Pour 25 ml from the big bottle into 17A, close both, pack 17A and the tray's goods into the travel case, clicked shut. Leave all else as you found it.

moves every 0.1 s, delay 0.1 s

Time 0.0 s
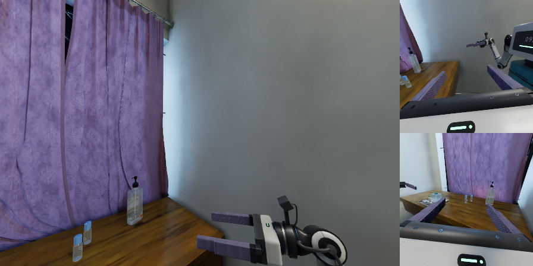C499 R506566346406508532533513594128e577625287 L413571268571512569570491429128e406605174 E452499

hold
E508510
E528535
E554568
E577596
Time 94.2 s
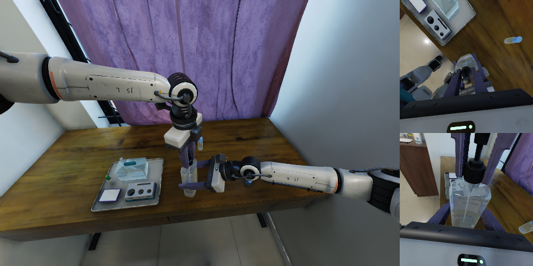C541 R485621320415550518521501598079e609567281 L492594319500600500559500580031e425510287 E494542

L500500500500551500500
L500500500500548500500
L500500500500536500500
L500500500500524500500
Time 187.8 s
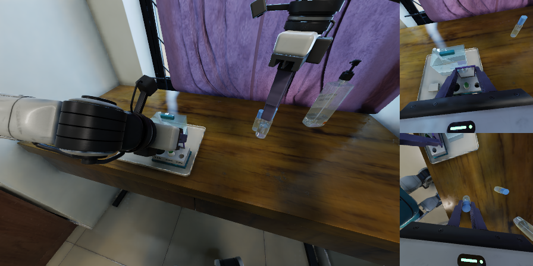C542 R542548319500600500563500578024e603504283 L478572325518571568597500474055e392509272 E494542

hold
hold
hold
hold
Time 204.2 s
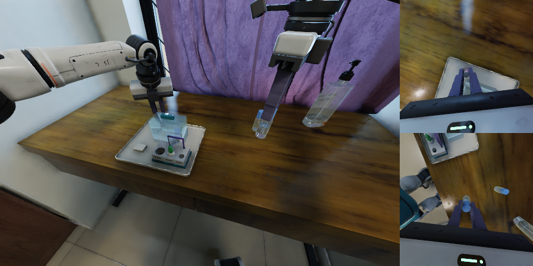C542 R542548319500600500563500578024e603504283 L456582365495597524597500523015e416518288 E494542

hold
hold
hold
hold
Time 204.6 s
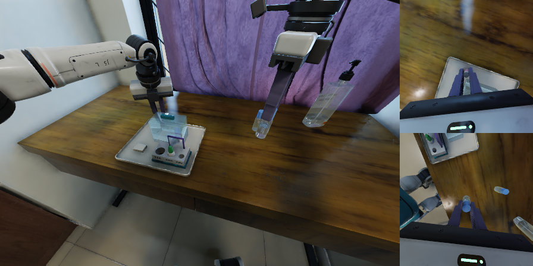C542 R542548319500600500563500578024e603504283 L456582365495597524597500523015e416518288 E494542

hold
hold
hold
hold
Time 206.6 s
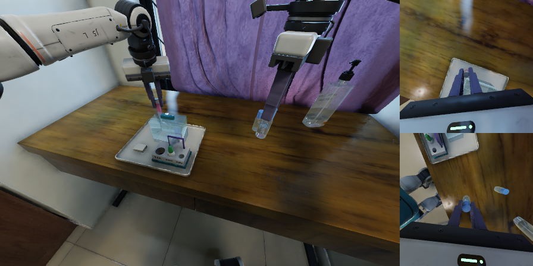C542 R542548319500600500563500578024e603504283 L456565364495597524598500522015e418512286 E494542

L509471485500517500500e493484491
L513476478500524500500
L517482472499530500500
L520489467499534500500
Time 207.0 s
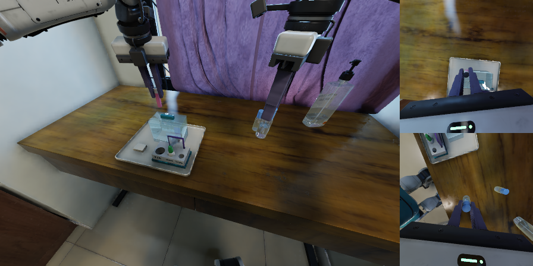C542 R542548319500600500563500578024e603504283 L462551355503597524599501485015e414504282 E494542

L520496465499536500500
L520501465499537499500
L520506465499537499500
L520510464499536500500
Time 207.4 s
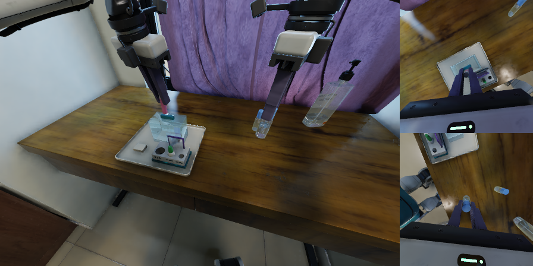C542 R542548319500600500563500578024e603504283 L471551339516597519575501434015e405506279 E494542

L520512464499536500500
L519514464499536500500
L517518466499534500500
L516522469499531500500
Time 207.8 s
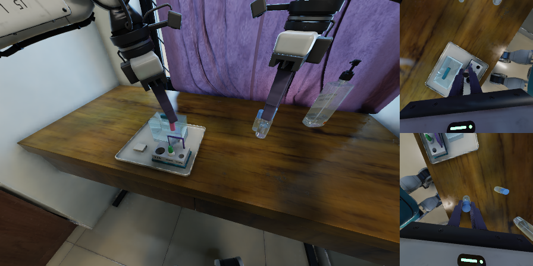C542 R542548319500600500563500578024e603504283 L480558323523597508530501405015e402512280 E494542

L513525476499524500500e498512503
L509526483500517500500
L505522491500510499500
L501517496
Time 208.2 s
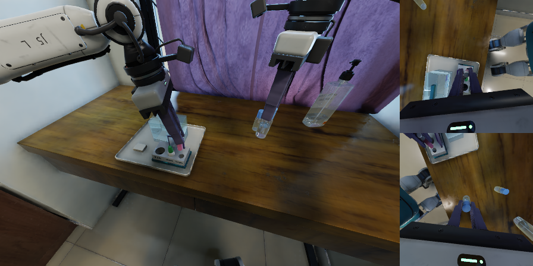C542 R542548319500600500563500578024e603504283 L484569315524597501502500400015e402517281 E494542

L500511499500501500500
L500506500
hold
hold
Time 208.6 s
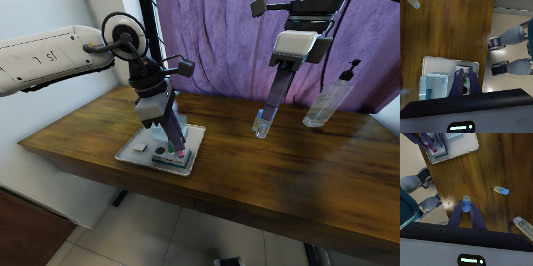C542 R542548319500600500563500578024e603504283 L484572315524597501501500400015e401519282 E494542

L500500500
hold
hold
hold
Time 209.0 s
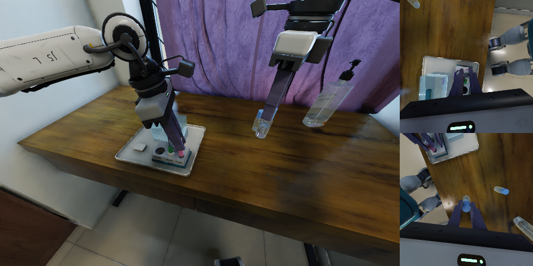C542 R542548319500600500563500578024e603504283 L484572315524597501501500400015e401519282 E494542

hold
hold
hold
hold
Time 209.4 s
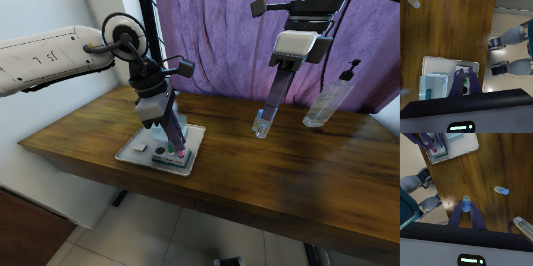C542 R542548319500600500563500578024e603504283 L484572315524597501501500400015e401519282 E494542

hold
hold
hold
hold
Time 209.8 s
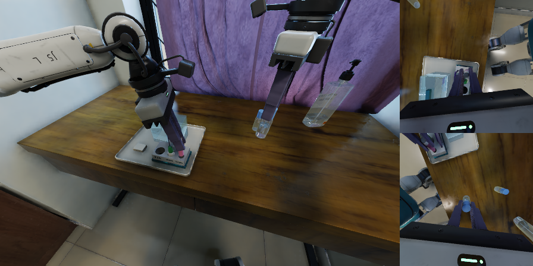C542 R542548319500600500563500578024e603504283 L484572315524597501501500400015e401519282 E494542

hold
hold
hold
hold
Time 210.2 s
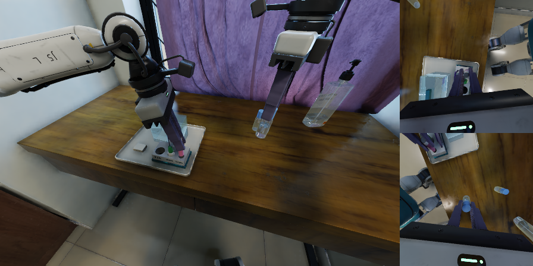C542 R542548319500600500563500578024e603504283 L484572315524597501501500400015e401519282 E494542

hold
hold
L499501500
L499502500
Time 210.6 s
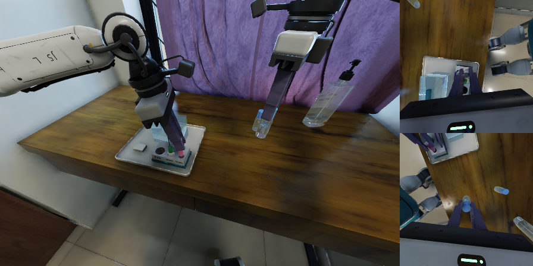C542 R542548319500600500563500578024e603504283 L484572315524597501501500400015e401519282 E494542

L499504500
L500505500
L500506500
L500506500
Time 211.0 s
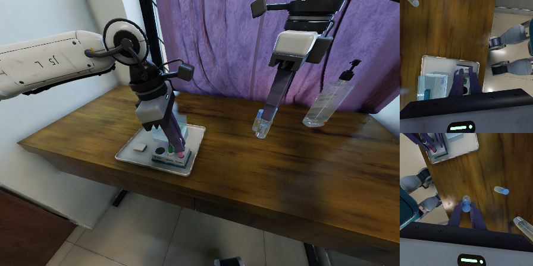C542 R542548319500600500563500578024e603504283 L484574315524597501501500400015e401520282 E494542

L500506500
L500505500
L500505500
L500506500
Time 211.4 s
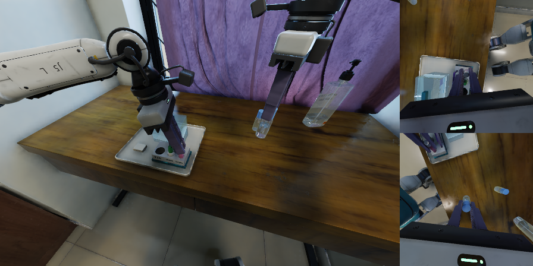C542 R542548319500600500563500578024e603504283 L484576315524597501501500400015e400521282 E494542

L500506500
L500505500
L500505500
L500506500
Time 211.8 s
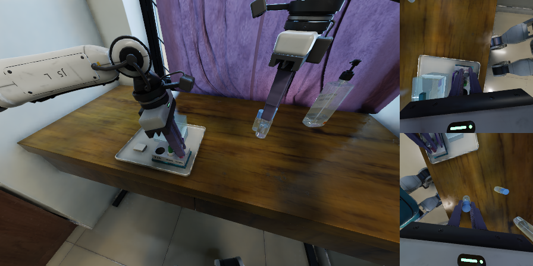C542 R542548319500600500563500578024e603504283 L484579315524597501501500400015e400522282 E494542

L500506500
L500505500
L500505500
hold
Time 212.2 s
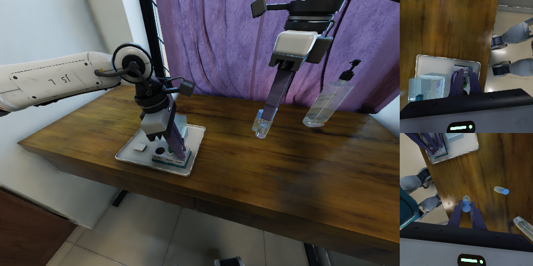C542 R542548319500600500563500578024e603504283 L484581315524597501501500400015e400524282 E494542

hold
hold
L500502500500500500512
hold
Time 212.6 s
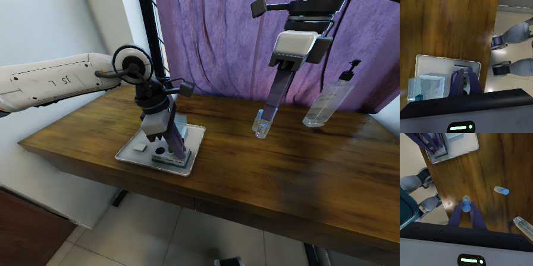C542 R542548319500600500563500578024e603504283 L484581315524597501501500400015e400524282 E494542

hold
hold
hold
hold
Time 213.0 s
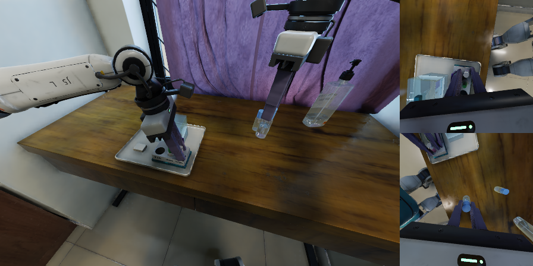C542 R542548319500600500563500578024e603504282 L484582315524597501502500400027e400524282 E494542

hold
hold
hold
hold
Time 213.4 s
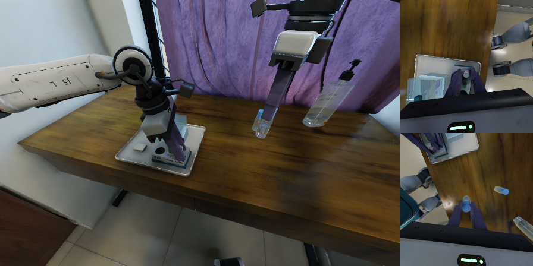C542 R542548319500600500563500578024e603504283 L484582315524597501501500400027e400524282 E494542

hold
hold
hold
hold
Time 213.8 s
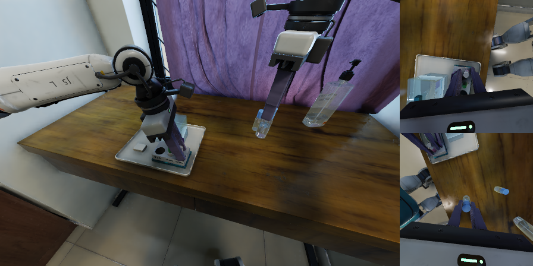C542 R542548319500600500563500578024e603504283 L484582315524597501501500400027e400524282 E494542

hold
hold
hold
hold
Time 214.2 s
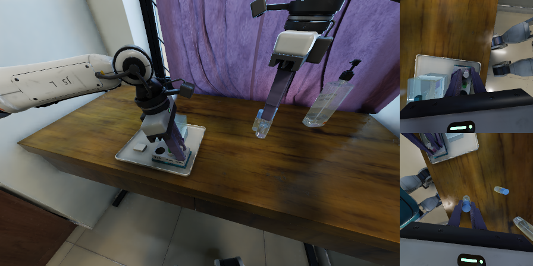C542 R542548319500600500563500578024e603504283 L484582315524597501501500400027e400524282 E494542

hold
hold
hold
hold
